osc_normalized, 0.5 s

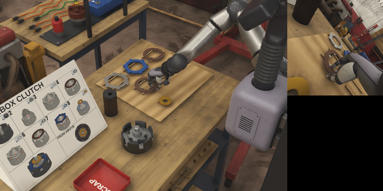R 532 -118 870, 4 0 -100, 100 4 4, 11, tips 13 22 105, 13 56 105, 5 37 62, -8 34 56. Base. Camera -187 890 1938, 45 -59 -67, -79 -61 0

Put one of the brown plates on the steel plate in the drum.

[-0.092, -0.001, -0.011, 0.000, 0.000, 0.000, 0.72, 0.000, 0.000, 0.000, 0.000, 0.000, 0.000, 0.000, 0.000, 0.000, 0.000, 0.000, 0.000, 0.000, 0.000, 0.000]
